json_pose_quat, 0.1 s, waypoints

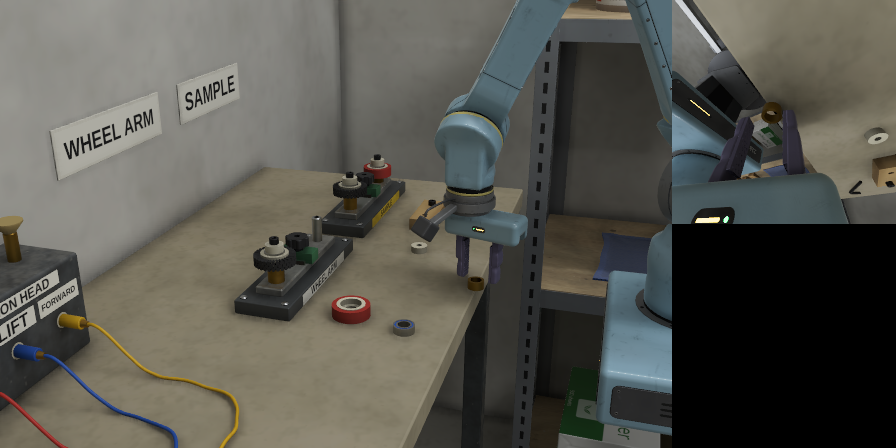R 372 111 878, 0 0 -100, 97 -25 1, 35. Camera 190 1119 1337, 33 -87 -36, -94 -34 -3
{"arm": {"position": [0.372, 0.111, 0.878], "rotation": [0.003, 0.791, 0.612, 0.001], "gripper": 0.035}}

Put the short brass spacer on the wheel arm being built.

{"arm": {"position": [0.372, 0.111, 0.868]}}
